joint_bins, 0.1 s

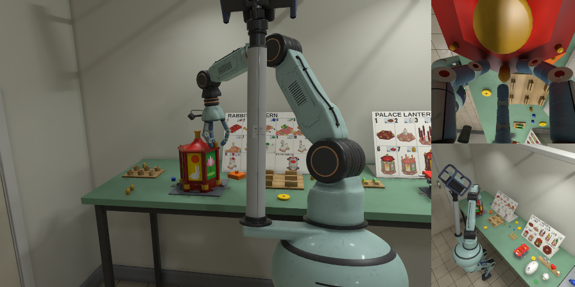R joints -56 24 79 -10 76 87, 298 420 991, -5 -9 -100, 88 -47 -1, 40, tips 0 -29 146, 25 14 146, -23 13 146. Torso joints 178. Base. Camera -961 97 1274, 95 24 -21, 24 -97 -4

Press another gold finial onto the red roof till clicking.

130 125 128 128 131 126 77 128 130 128 126 126 128 128 128 128 128 128 128 128
